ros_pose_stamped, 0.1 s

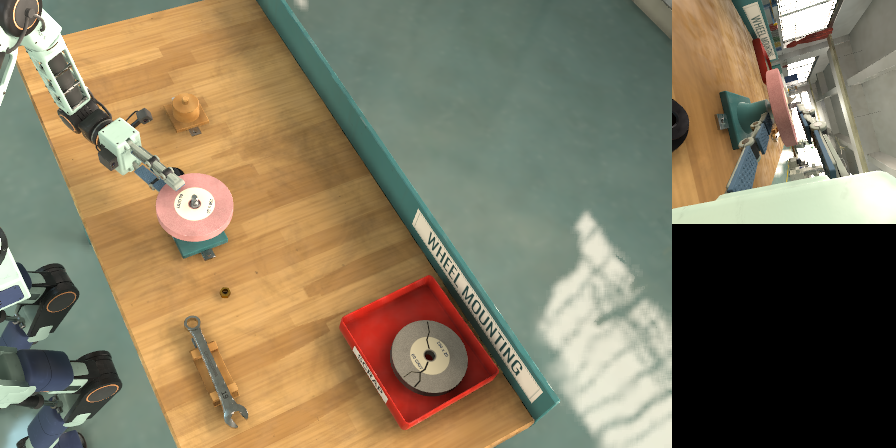R 422 -71 96, 31 -95 1, -1 1 100, 46. Camera 108 -882 1324, 38 40 -83, 84 -53 13
pose: {position: {x: 0.4222, y: -0.0710, z: 0.0956}, orientation: {x: 0.695, y: 0.108, z: 0.112, w: 0.702}}
gripper: {position: 0.0458}

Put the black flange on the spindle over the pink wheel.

pose: {position: {x: 0.4217, y: -0.0706, z: 0.0954}, orientation: {x: 0.695, y: 0.109, z: 0.112, w: 0.702}}
